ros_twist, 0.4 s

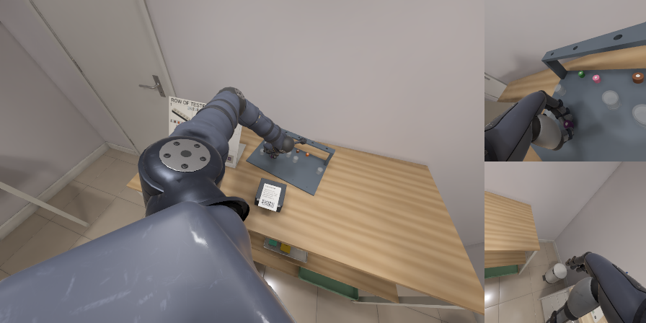R 352 -437 525, 0 0 -100, 100 0 0, 96, tips 15 -12 123, 21 106 124, 4 106 125, -13 107 122, -28 104 102. L 511 525 36, 0 0 -100, -19 -98 0, 9, tips 15 -36 124, 24 -59 125, 7 -59 125, -10 -40 62, -21 -40 56. Base. Head 63 51. Camera 86 68 723, 29 56 -77, 89 -46 0

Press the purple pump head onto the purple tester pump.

right_twist: {linear: {x: 0.000, y: 0.000, z: 0.000}, angular: {x: 0.00, y: 0.00, z: 0.00}}
right_gripper: {position: 0.096}
right_thumb: {thumb_x: 0.000, thumb_y: 0.000, thumb_z: 0.000}
right_index: {index_x: 0.000, index_y: 0.000, index_z: 0.000}
right_middle: {middle_x: 0.000, middle_y: 0.000, middle_z: 0.000}
right_ring: {ring_x: 0.000, ring_y: 0.000, ring_z: 0.000}
right_little: {little_x: 0.000, little_y: 0.000, little_z: 0.000}
left_twist: {linear: {x: -0.180, y: 0.014, z: 0.087}, angular: {x: 0.02, y: 0.02, z: 0.19}}
left_gripper: {position: 0.000}
left_thumb: {thumb_x: 0.002, thumb_y: -0.010, thumb_z: -0.004}
left_index: {index_x: -0.003, index_y: 0.009, index_z: -0.003}
left_middle: {middle_x: -0.002, middle_y: 0.004, middle_z: 0.000}
left_ring: {ring_x: 0.000, ring_y: -0.001, ring_z: -0.010}
left_little: {little_x: -0.001, little_y: 0.000, little_z: -0.004}
cmd_vel: {linear: {x: 0.000, y: 0.000}, angular: {z: 0.000}}
head: {pan: 0.00, tilt: 0.00}
